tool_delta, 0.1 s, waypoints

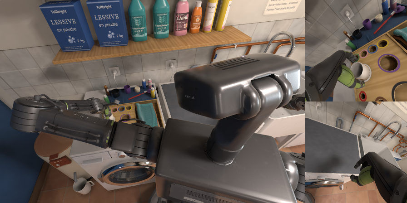R 526 575 471, -17 98 5, 25 -1 97, 13, tips 15 27 125, 15 67 126, 6 44 74, -9 40 66, -21 39 60. L -319 699 573, 1 100 -1, 30 -1 -96, 73, tips 15 -3 125, 24 -91 126, 6 -91 126, -10 -40 66, -21 -39 59. Base. Camera 788, -3 72 70, 100 5 0

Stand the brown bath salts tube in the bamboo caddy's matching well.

R500501500500501500499t500500500i500500500m500500500r500499499l501500499 L500499483501500500496t500496500i500503500m500502499r500500499l500500500 B500500500
